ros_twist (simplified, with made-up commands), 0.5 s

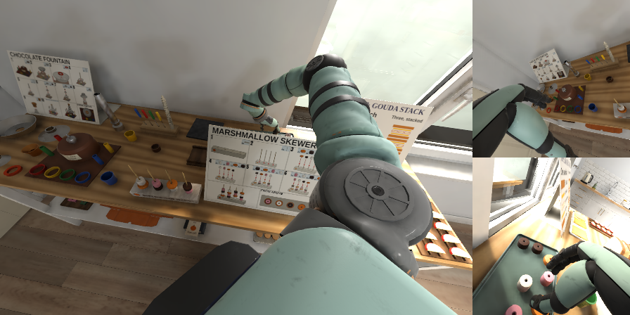R 447 -566 100, 18 -24 -95, -82 -57 -1, 44, tips 13 11 104, 17 68 105, 4 68 105. L 414 145 519, 0 0 -100, -100 0 0, 81, tips 13 10 103, 18 -89 104, 3 -90 105. Base. Head -39 47. Camera 108 -51 606, 46 -43 -78, -62 -78 6

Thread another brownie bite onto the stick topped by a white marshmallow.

right_twist: {linear: {x: -0.120, y: -0.201, z: -0.044}, angular: {x: -0.01, y: 0.01, z: -0.06}}
right_gripper: {position: 0.045}
right_thumb: {thumb_x: 0.000, thumb_y: 0.000, thumb_z: 0.000}
right_index: {index_x: 0.000, index_y: 0.000, index_z: 0.000}
right_middle: {middle_x: 0.000, middle_y: 0.000, middle_z: 0.000}
left_twist: {linear: {x: 0.000, y: -0.001, z: 0.000}, angular: {x: 0.00, y: 0.00, z: 0.00}}
left_gripper: {position: 0.081}
left_thumb: {thumb_x: 0.000, thumb_y: 0.000, thumb_z: 0.000}
left_index: {index_x: 0.000, index_y: 0.000, index_z: 0.000}
left_middle: {middle_x: 0.000, middle_y: 0.000, middle_z: 0.000}
cmd_vel: {linear: {x: 0.000, y: 0.000}, angular: {z: 0.000}}
head: {pan: 0.00, tilt: 0.00}
